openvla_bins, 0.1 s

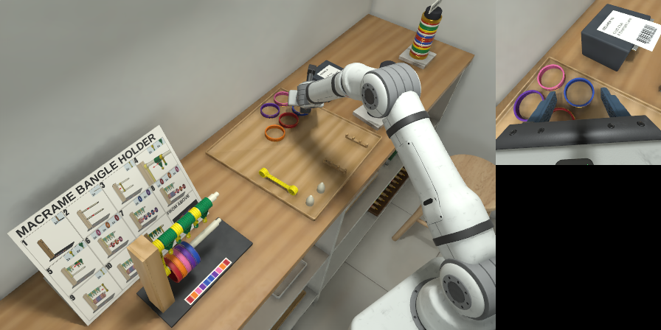R 189 -217 1436, 4 -6 100, 100 6 -4, 77. Base. Camera 1015, 0 -65 -76

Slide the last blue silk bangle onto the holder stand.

128 128 128 128 129 127 178 128 128 128
